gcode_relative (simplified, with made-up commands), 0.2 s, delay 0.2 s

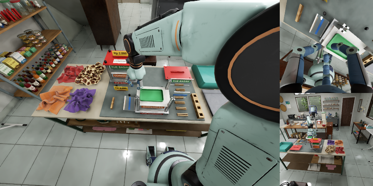R 391 252 1065, 0 3 -100, 8 -100 -3, 31, tips 0 -24 146, 20 11 146, -21 12 147. Base. Camera 43 213 1507, 55 3 -84, 5 -100 0

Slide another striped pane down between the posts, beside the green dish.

G91 G1 X9.6 Y-41.0 Z9.2 A-0.1 B-0.2 C6.6 S32.1
